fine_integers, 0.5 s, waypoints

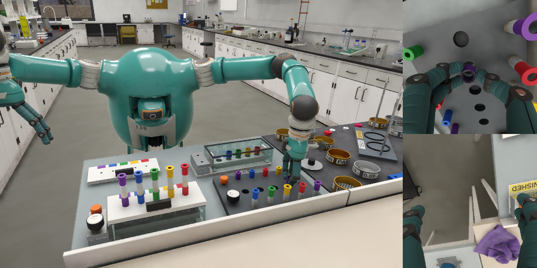R 553 -316 237, 1 0 -100, 0 100 0, 126, tips 0 -75 146, 12 74 147, -12 74 147. L 551 428 51, -4 0 -100, 97 -23 -4, 16, tips 0 17 146, 12 -17 147, -12 -16 147. Camera 1217 45 527, -90 14 -41, 15 99 1
55312,-31570,23699,-18,31348,43,12610,0,-7490,14558,1151,7364,14674,-1152,7364,14674,55101,42816,5117,-24415,-19351,549,1598,0,1682,14581,1152,-1688,14657,-1151,-1564,14713

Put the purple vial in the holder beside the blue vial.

55313,-31571,23698,-17,31348,43,12610,0,-7487,14559,1152,7360,14675,-1151,7360,14675,55089,42811,5993,-24413,-19354,549,0,0,767,14259,1151,-1033,14464,-1151,-696,14437
